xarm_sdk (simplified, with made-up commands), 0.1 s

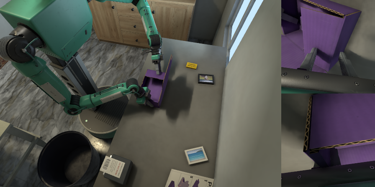R 583 -15 846, 53 8 -84, -16 99 0, 9. L 533 211 903, 38 -51 -77, -12 80 -58, 53. Base. Camera 817 -454 1812, -30 43 -85, 89 45 -9
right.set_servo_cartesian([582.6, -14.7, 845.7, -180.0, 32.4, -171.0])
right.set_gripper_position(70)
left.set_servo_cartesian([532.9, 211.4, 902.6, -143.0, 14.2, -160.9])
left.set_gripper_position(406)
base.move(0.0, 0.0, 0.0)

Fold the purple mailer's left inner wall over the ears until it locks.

right.set_servo_cartesian([581.9, -13.0, 844.4, -180.2, 33.4, -170.7])
right.set_gripper_position(34)
left.set_servo_cartesian([538.1, 210.3, 895.4, -152.1, 19.5, -160.9])
left.set_gripper_position(383)
base.move(0.1, 0.0, 0.0)
